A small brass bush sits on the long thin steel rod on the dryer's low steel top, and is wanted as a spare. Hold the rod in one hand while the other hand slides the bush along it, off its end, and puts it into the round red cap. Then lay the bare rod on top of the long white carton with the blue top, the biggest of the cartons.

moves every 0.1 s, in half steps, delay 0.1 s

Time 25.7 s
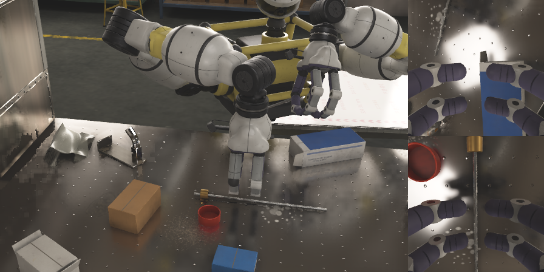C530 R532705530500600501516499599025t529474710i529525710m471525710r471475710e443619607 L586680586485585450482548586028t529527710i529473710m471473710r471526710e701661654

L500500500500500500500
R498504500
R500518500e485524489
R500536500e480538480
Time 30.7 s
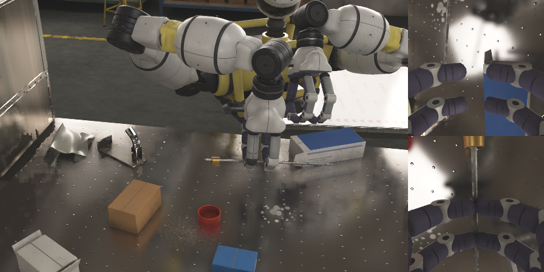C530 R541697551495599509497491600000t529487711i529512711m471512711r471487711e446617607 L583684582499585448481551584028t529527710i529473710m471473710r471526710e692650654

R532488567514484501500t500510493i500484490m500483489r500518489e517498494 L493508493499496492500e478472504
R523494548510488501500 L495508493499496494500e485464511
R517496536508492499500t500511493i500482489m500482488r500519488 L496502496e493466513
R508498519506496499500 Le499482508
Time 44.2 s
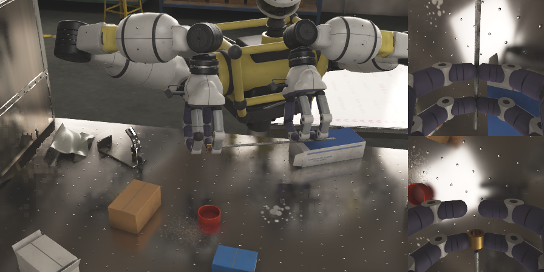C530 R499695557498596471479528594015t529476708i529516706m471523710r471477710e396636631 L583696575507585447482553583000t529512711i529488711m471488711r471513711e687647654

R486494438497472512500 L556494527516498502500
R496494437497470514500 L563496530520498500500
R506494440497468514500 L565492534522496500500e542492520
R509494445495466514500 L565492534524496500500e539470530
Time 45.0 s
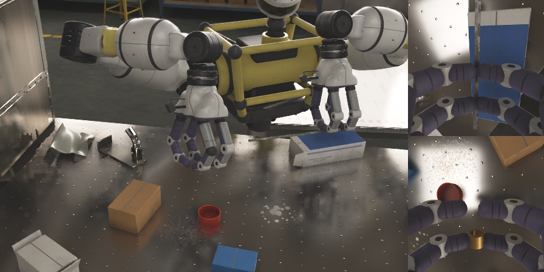C530 R498694531497594467433523570015t529476708i529516706m471523710r471477710e404634624 L609694590506596474476527593000t529512711i529488711m471488711r471513711e706641664

R513500451493466513500 L555496529522496506500e534486525
R515502449493466513500 L552498525520496506500e531480529
R513504451495468514500 L546498523520496504500e526488523
R513506451495468514500 L540500522518496504500
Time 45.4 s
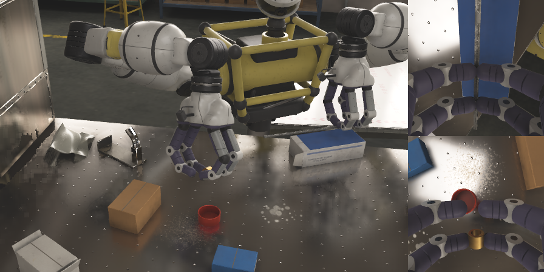C530 R501694522496593464417517553015t529476708i529516706m471523710r471477710e408633620 L619693596504599486473514595000t529512711i529488711m471488711r471513711e712639669

R513510451495468514500e516506481 L536504518514496503500
R513512453495466514500e516510479 L533504515512496503500e519496516
R513516453495466514500 L525504512510498503500e514484519
R510518455495468514500 L519504510508498503500e510484517
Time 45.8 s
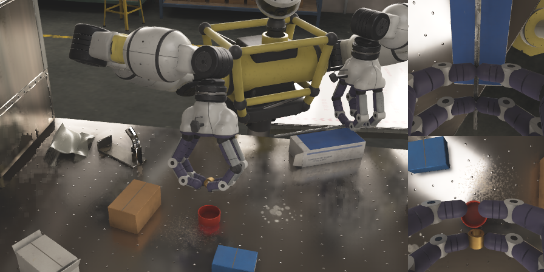C530 R503697510496592461404508528015t529476708i529516706m471523710r471477710e414634615 L627694601501600497471503596000t529512711i529488711m471488711r471513711e717638673

R508522463495472512500 L511504507e507494509
R505524468495478510500 L508504505504500500500e504500502
R502518478495484508500 L504500502502500500500
R503510490496490504500
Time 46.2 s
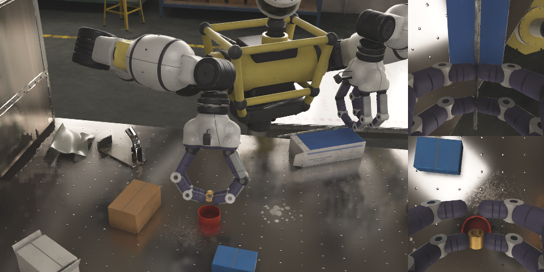C530 R504701503496591459401501512015t529476708i529516706m471523710r471477710e416635612 L629695602500600500470500596000t529512711i529488711m471488711r471513711e718638674

R502504496
L500500500
L500500500
R502500500500500500500 L500500500500500502500
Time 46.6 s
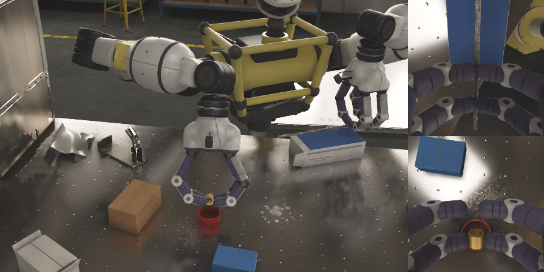C530 R505702502496590457400500509015t529476708i529516706m471523710r471477710e416635612 L629695602501600500470500595000t529512711i529488711m471488711r471513711e718638674

hold
hold
hold
hold
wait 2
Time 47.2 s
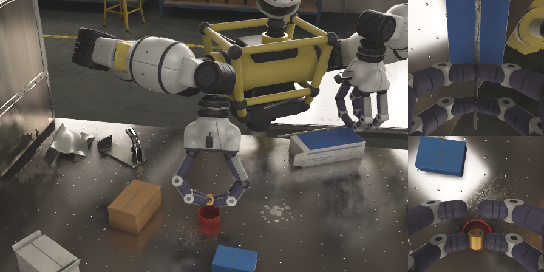C530 R505702502496590457400500509015t529476708i529516706m471523710r471477710e416635612 L629695602500600500470500595000t529512711i529488711m471488711r471513711e718638674

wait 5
Li500523484m500520488
R500502500
R500508500
R500518498
R500526498
R500526498
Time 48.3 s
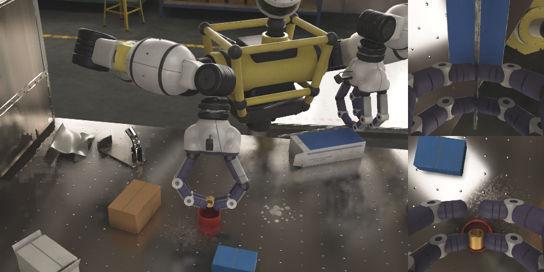C530 R505705502496590457400500509015t529476708i529516706m471523710r471477710e416636611 L629695602500600500470500595000t529512711i529488711m471488711r471513711e718638674

R500520500
R500516500
R500512500
R500506500
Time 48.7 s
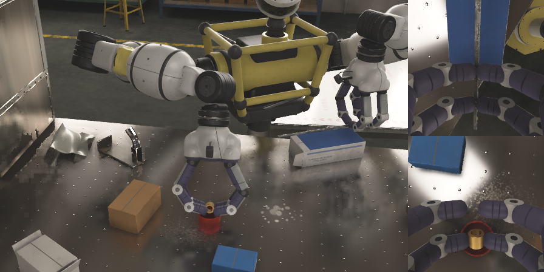C530 R505709502496590457400500509015t529476708i529516706m471523710r471477710e416637611 L629695602500600500470500595000t529512711i529488711m471488711r471513711e718638674

hold
hold
hold
hold
hold
hold
R500500500
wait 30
Rt500498500i500504501m500496498r500504498
Rt500494502i500511503m500504500r500496500
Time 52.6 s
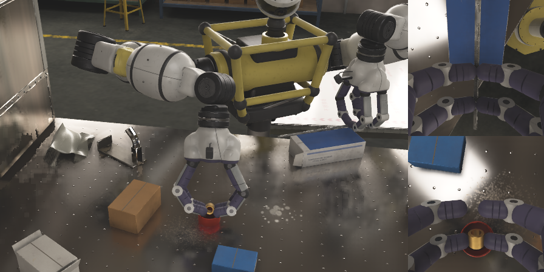C530 R505710502496590457400500509016t529475708i529516707m471523710r471477710e416637611 L629695602500600500470500595000t529512711i529488711m471488711r471513711e718638674

Rt500492502i500516504m500509501r500491501
Rt500494502i500513503m500509501r500491501
hold
R500498500
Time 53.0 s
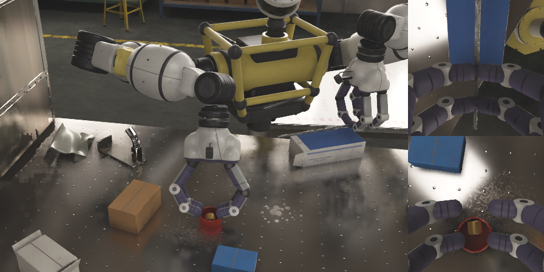C530 R505710502496590457400500509039t529467711i529532710m471532711r471468711e416637611 L629695602500600500470500595000t529512711i529488711m471488711r471513711e718638674

R500488502 L500502500
R501472506 L500506500
R503446512e501488508 L502512500
R502426518e503480510 L502516500500502502500
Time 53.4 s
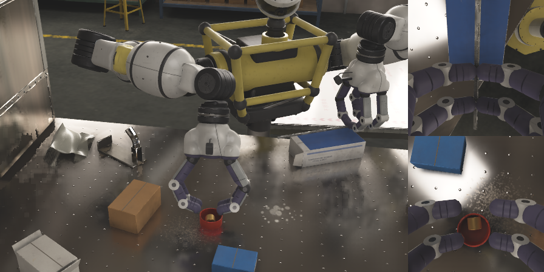C530 R505705503496590457400500509040t529467711i529532710m471533711r471467711e416636611 L629696602500600500470500595000t529512711i529488711m471488711r471513711e718638674

R502414520e507472513 L502520500
R502408520e513466515 L502520500500502502500
R502412520e515466515 L500520500
R502416518e517468514 L500520500
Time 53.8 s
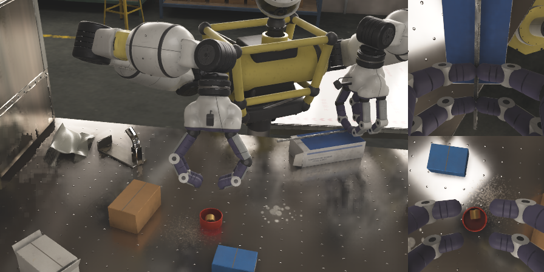C530 R505685508497590457400501509040t529467711i529532710m471533711r471467711e417630615 L629702602500600500472500596000t529512711i529488711m471488711r471513711e720641674

R503428514e515472509 L500516500
R503446512 L500512500
R501466506 L500506500
R500480504 L500504500
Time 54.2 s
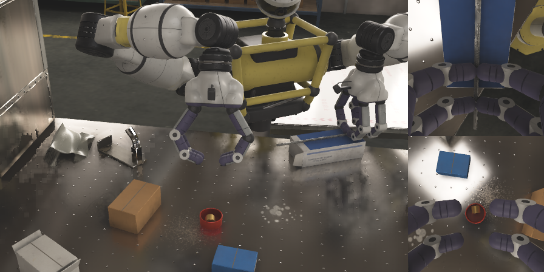C530 R506673510497590457400500509040t529467711i529532710m471533711r471467711e418626617 L629704602500600500472500596000t529512710i529488711m471488711r471513711e721642673

hold
R500498500
hold
hold
L500504500500500498500t500491494i500518488m500515492r500483489
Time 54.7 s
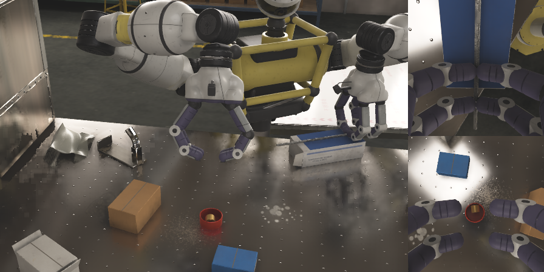C530 R506672510496590457400500509040t529467711i529532710m471533711r471467711e419624617 L629704602499600500472500596000t529512710i529488711m471488711r471513711e721642673

Lt500497498i500506497m500505498r500494497
Lt500501500i500499500m500499500r500501500
Lt500503500i500497500m500497500r500503500
Lt500505500i500494500m500494500r500505500
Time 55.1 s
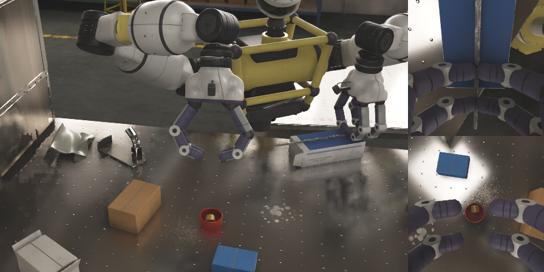C530 R506671510496590457400500509040t529467711i529532710m471533711r471467711e419624617 L629704602500600500472500596000t529514710i529488710m471487711r471513710e720642673

Lt500517500i500482500m500482500r500518500
Lt500515501i500482500m500485500r500514500
Lt500513501i500484500m500490500
Lt500507501i500493500
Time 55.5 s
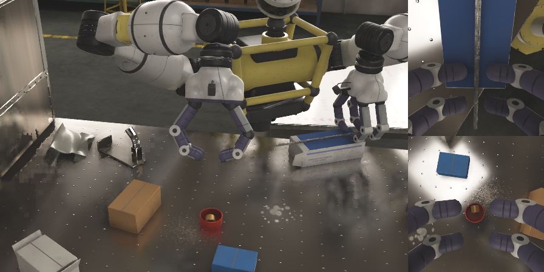C530 R506671510496590457400500509040t529467711i529532710m471533711r471467711e419624617 L629705602500600500472500596034t529529710i529470710m471472711r471528711e720642673

Lt500507502i500506498m500505497r500495497
Lt500498500i500516495m500513494r500487494
Lt500491497i500523490m500520490r500480490
Lt500488495
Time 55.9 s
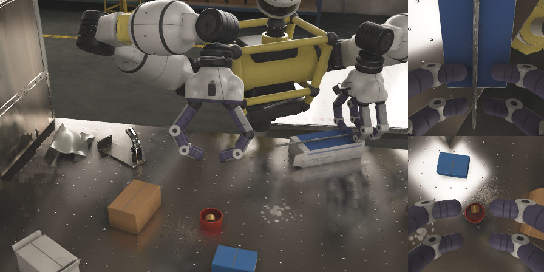C530 R506672510496590457400500509040t529467711i529532710m471533711r471467711e419624617 L629705602500600500472500596028t529532711i529478707m471480707r471520707e720642673

Lt500499501i500489506m500488506r500512506
Lt500504503
hold
Li500494502
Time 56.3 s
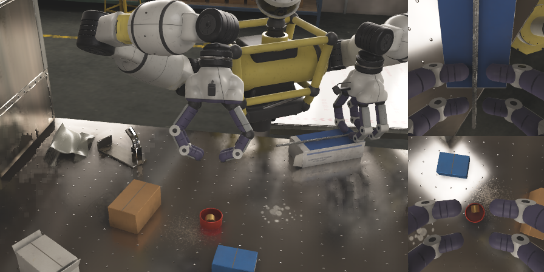C530 R506672510496590457400500509040t529467711i529532710m471533711r471467711e419624617 L629705602500600500472500596027t529527710i529474710m471474710r471526710e720642673

Lt500502501
Li500498500
hold
L500500500
L500490500
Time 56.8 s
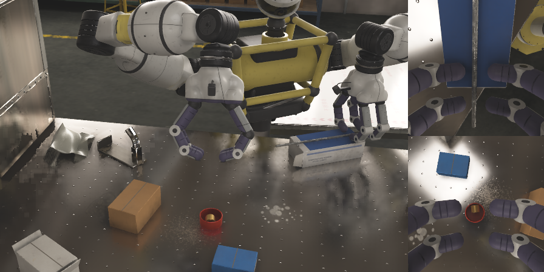C530 R506672510496590457400500509040t529467711i529532710m471533711r471467711e419624617 L629705602500600500472500596032t529529711i529471710m471471711r471529711e720642673

L500474500
L500448502
L500428504t500499500e485464511
L501418512e486458517
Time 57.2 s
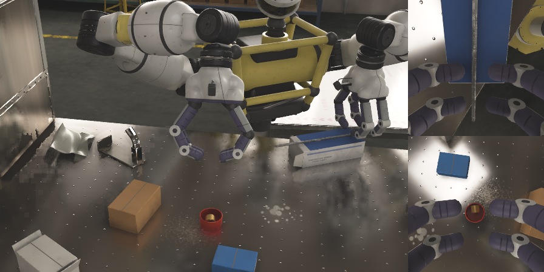C530 R506672510496590457400500509040t529467711i529532710m471533711r471467711e419624617 L629699602500600500472500596033t529530711i529471710m471471711r471529711e719640674

L502420520e489444531
L503434526e490436539
L505444529e497450536
L504464522e500476520
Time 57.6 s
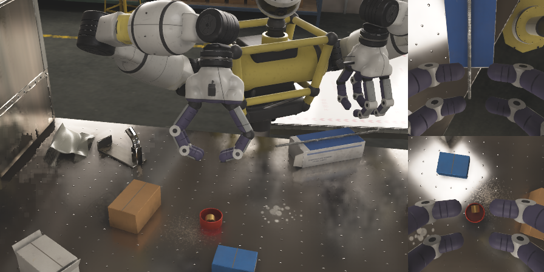C530 R506672510496590457400500509040t529467711i529532710m471533711r471467711e419624617 L630683606500600500472500596032t529529711i529471710m471471711r471529711e717629679

L503482514e501490510
L501492506
hold
hold
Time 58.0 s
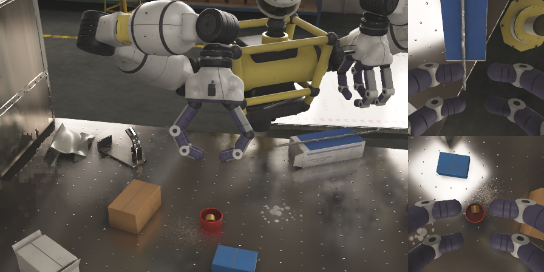C530 R506672510496590457400500509040t529467711i529532710m471533711r471467711e419624617 L630677609500600500472500596032t529529711i529471710m471471711r471529711e717625683

hold
hold
hold
hold
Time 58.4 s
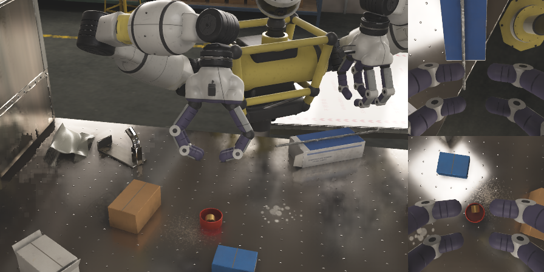C530 R506672510496590457400500509040t529467711i529532710m471533711r471467711e419624617 L630677609500600500472500596032t529529711i529471710m471471711r471529711e717625682

hold
hold
hold
hold
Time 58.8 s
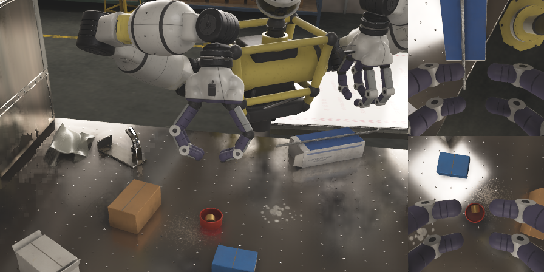C530 R506672510496590457400500509040t529467711i529532710m471533711r471467711e419624617 L630677609500600500472500596032t529529711i529471710m471471711r471529711e717625682

hold
hold
hold
hold
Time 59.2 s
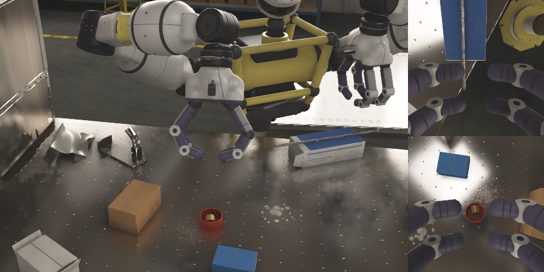C530 R506672510496590457400500509040t529467711i529532710m471533711r471467711e419624617 L630677609500600500472500596032t529529711i529471710m471471711r471529711e717625682

done
